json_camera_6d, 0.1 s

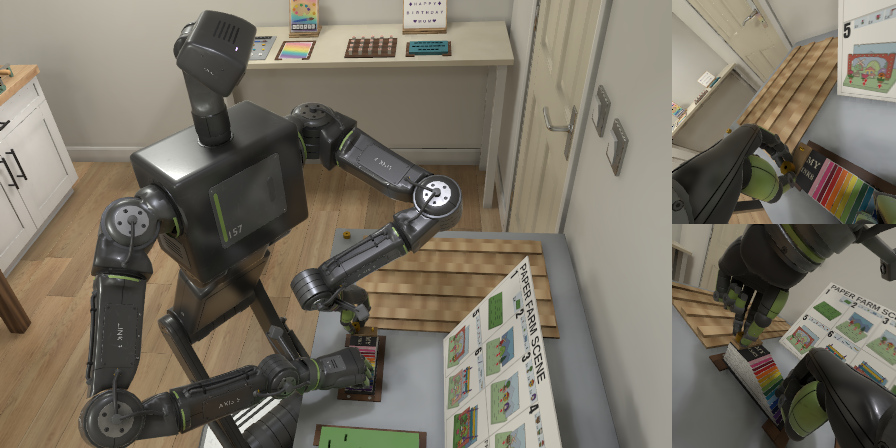R 44 317 1261, 34 51 79, 86 -51 -4, 0, tips 21 44 80, 17 47 124, 6 44 74, -10 40 66, -22 38 60. L 41 223 1317, 8 78 62, -57 55 -61, 12, tips 16 -35 124, 23 -62 125, 7 -62 125, -10 -41 60, -21 -40 54. Base. Camera 1069, -7 -78 -63
{"right": {"position": [0.044, 0.317, 1.261], "rotation": [-0.376, -0.692, 0.616, 0.861, -0.507, -0.043], "gripper": 0.000, "thumb": [0.021, 0.044, 0.080], "index": [0.017, 0.047, 0.124], "middle": [0.006, 0.044, 0.074], "ring": [-0.010, 0.040, 0.066], "little": [-0.022, 0.038, 0.060]}, "left": {"position": [0.041, 0.223, 1.317], "rotation": [0.817, 0.307, -0.488, -0.571, 0.549, -0.610], "gripper": 0.012, "thumb": [0.016, -0.035, 0.124], "index": [0.023, -0.062, 0.125], "middle": [0.007, -0.062, 0.125], "ring": [-0.010, -0.041, 0.060], "little": [-0.021, -0.040, 0.054]}, "base": [0.000, 0.000, 0.000]}

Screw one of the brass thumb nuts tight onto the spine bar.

{"right": {"position": [0.043, 0.325, 1.267], "rotation": [-0.371, -0.693, 0.618, 0.868, -0.495, -0.034], "gripper": 0.000, "thumb": [0.021, 0.044, 0.080], "index": [0.016, 0.053, 0.126], "middle": [0.006, 0.044, 0.074], "ring": [-0.010, 0.040, 0.067], "little": [-0.022, 0.038, 0.060]}, "left": {"position": [0.040, 0.223, 1.317], "rotation": [0.600, 0.459, -0.655, -0.796, 0.421, -0.434], "gripper": 0.000, "thumb": [0.018, -0.056, 0.115], "index": [0.022, -0.052, 0.121], "middle": [0.006, -0.050, 0.119], "ring": [-0.010, -0.041, 0.058], "little": [-0.021, -0.040, 0.053]}, "base": [0.000, 0.000, 0.000]}
